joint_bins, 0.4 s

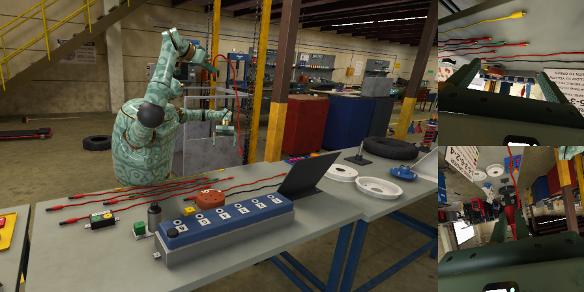R joints 142 49 -52 95 146 -108 57, 421 -177 592, 60 65 -47, -73 68 0, 16. L joints 81 71 -60 127 130 -72 -11, 445 172 159, 12 -70 -71, 99 16 0, 110. Torso joints 212. Base. Camera 639 -1284 627, -15 94 -31, 98 17 6

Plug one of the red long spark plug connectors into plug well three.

126 127 129 131 129 131 126 0 128 128 128 128 128 128 128 255 128 128 128 128
